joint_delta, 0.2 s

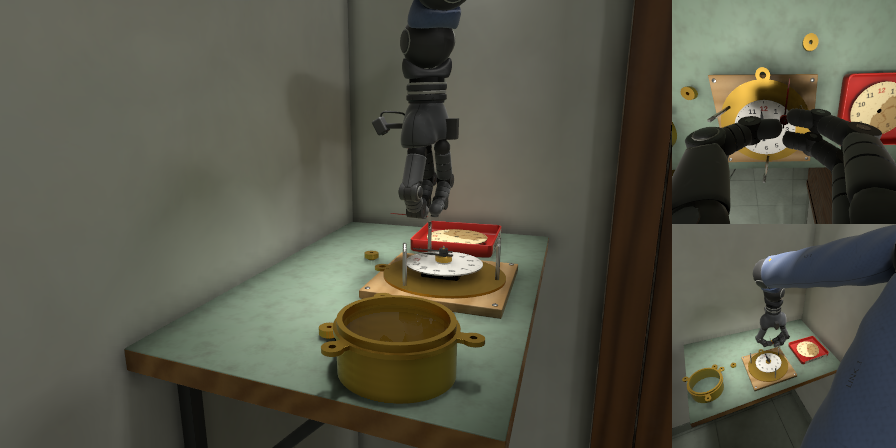R joints 132 16 -125 104 -59 32 -137, 738 -12 100, 2 0 -100, 67 -75 1, 2, tips 0 -14 158, 15 13 160, -15 9 159. Torso joints 450. Base. Camera 41 374 279, 92 -31 -23, -33 -94 -3

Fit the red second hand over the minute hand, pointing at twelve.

R507523510567509483490498t500502499i500497499m500501500 B500500500
